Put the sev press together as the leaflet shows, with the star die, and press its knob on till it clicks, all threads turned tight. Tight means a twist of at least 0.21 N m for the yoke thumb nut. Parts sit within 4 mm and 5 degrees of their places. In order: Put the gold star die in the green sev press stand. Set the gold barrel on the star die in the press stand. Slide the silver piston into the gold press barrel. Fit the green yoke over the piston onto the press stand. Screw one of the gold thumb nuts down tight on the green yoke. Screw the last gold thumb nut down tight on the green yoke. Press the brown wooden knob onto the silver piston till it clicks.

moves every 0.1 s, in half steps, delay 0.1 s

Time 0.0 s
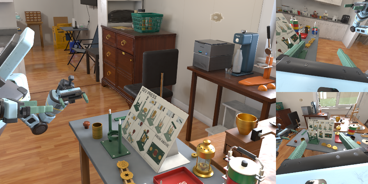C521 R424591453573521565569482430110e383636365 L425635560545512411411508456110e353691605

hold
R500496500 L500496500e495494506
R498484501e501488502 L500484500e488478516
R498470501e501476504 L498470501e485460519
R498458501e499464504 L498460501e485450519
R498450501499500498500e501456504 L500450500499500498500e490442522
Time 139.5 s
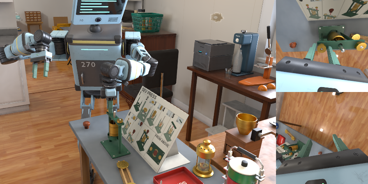C521 R374608582501587450412525541070e308593636 L469645560499600500523500403038e517600619

L500498500500504500483
L498496501500516500500
L498496501500554500500
L499498498498590501500
L499498498498606501500
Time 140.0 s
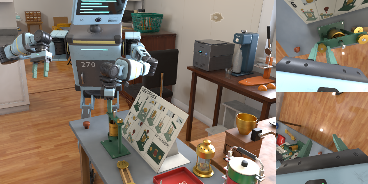C521 R374608582501587450412525541070e308593636 L469645560499600500495500400027e517600619

L499498498498610501500
L499498498498612501490
L499498498498610501500
L499498498498610501500
L499498498498612501500
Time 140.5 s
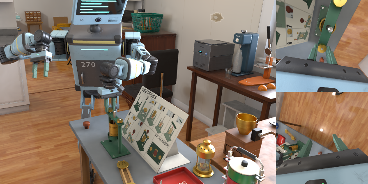C521 R374608582501587450412525541070e308593636 L469645560500600500411500454027e517598619

L499498498499612503500
L499498498499610503500
L499498498499610503500
L499498498501610502500
L499498498501610502500
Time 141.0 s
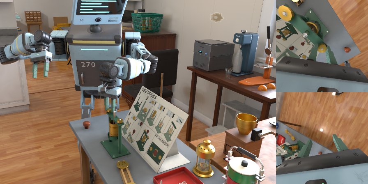C521 R374608582501587450412525541070e308593636 L469645560500600500416500554027e518596619

L499498498499610503500
L499498498501612502500
L499498498501612502500
L499498498501610502500
L499498498500610500500
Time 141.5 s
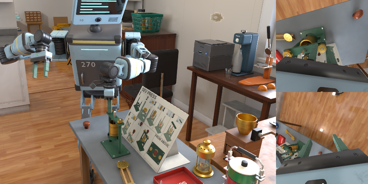C521 R374608582501587450412525541070e308593636 L469645560500600500505500600027e518595619

L499498498500610500500
L499498498501610502500
L499498498501610502500
L499498498498612501500
L499498498498612501500
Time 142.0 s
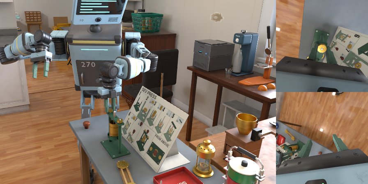C521 R374608582501587450412525541070e308593636 L469645560500600500589500546027e518594618

L499498498500610500500
L499498498501610502500
L499498498501602502500
L499498498500564500500
hold
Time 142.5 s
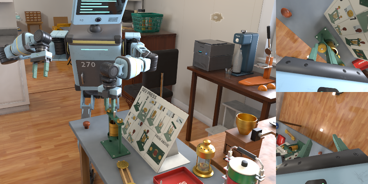C521 R374608582501587450412525541070e308593636 L469645560500600500588500452027e518593618

L499498498501504502500
hold
hold
L499498498500492500511
L499498498500480500500
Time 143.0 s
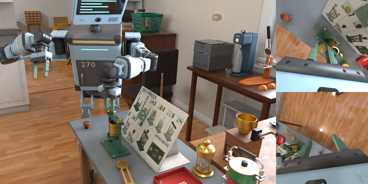C521 R374608582501587450412525541070e308593636 L469645560500600500586500448027e518593618

L499498498500444500500
L500500500501408502500
L501500502500392500500
L501500502500390500500
L500500500500390500500
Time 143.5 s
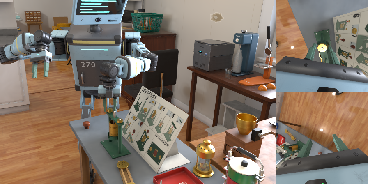C521 R374608582501587450412525541070e308593636 L469645560500600499599500517038e518594618

L500502500500390500500
L500502500500390500500
L500500500500390500500
L500500500500390500500
L500500500500390500500
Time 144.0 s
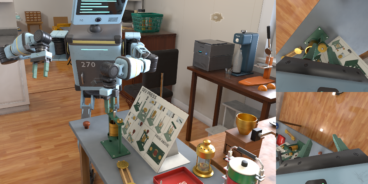C521 R374608582501587450412525541070e308593636 L469645560499600499535501594038e518595619

L500500500500390500500
L500500500500390500500e500496500
L500500500500388500500
L500498500500388500500
L500502500500390500500
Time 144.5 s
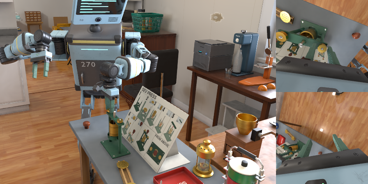C521 R374608582501587450412525541070e308593636 L469645560499600499436500577038e518595619

L500500500500390500500
L500500500500390500500
L500500500500390500500
L500500500502390499500
L500500500502390499500
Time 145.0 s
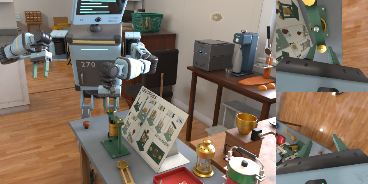C521 R374608582501587450412525541070e308593636 L469645560499600499401499483038e518596619

L500500500500390500500
L500500500500390500500
L500500500500388500500
L500500500500388500500
L500500500502390499500
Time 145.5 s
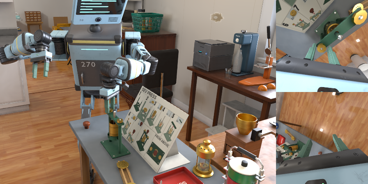C521 R374608582501587450412525541070e308593636 L469645560499600499465499406038e518598619

L500500500502398499500
L498500501500436500500
L498500501500478500500
hold
L500500500500500500500
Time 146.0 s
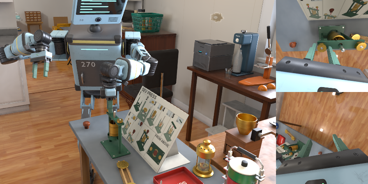C521 R374608582501587450412525541070e308593636 L469645560499600500524500403038e517599619

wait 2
L500500500500506500483
L500500500500518500500
L500500500500554500500
L501500497500592500500
L501500497498608501500
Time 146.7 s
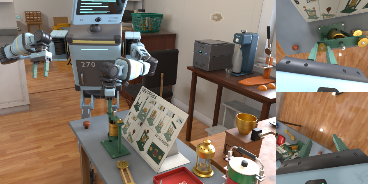C521 R374608582501587450412525541070e308593636 L469645560499600500505500400027e517599619

L501500497498610501500
L501500497498610501490
L501500497498610501500
L501500497498610501500
L499500496498612501500
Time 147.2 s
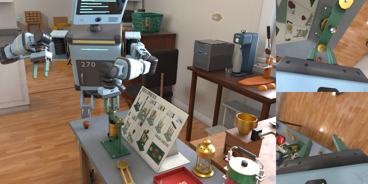C521 R374608582501587450412525541070e308593636 L469645560499600500417500445027e518597619

L499500496498612501500
L499500496499610503500
L499500496499610503500
L499500496499610503500
L499500496499610503500
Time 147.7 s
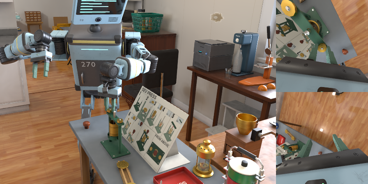C521 R374608582501586450412525541070e308593636 L469645560500600500411500545027e518596619

L499500496501612502500
L497500497501612502500
L497500497501610502500
L497500499501610502500
L497500499501612502500
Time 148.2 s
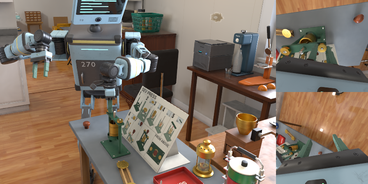C521 R374608582501587450412525541070e308593636 L469645560500600500494500600027e518595619

L497500499501612502500
L497500499501610502500
L497500499501610502500
L497500499501612502500
L497500499501612502500
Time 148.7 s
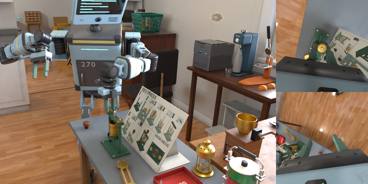C521 R374608582501587450412525541070e308593636 L469645560500600499583501555027e518594619

L498500501501610502500
L498500501501610502500
L500500500501604502500
L500500500501564502500
L500500500501522502500
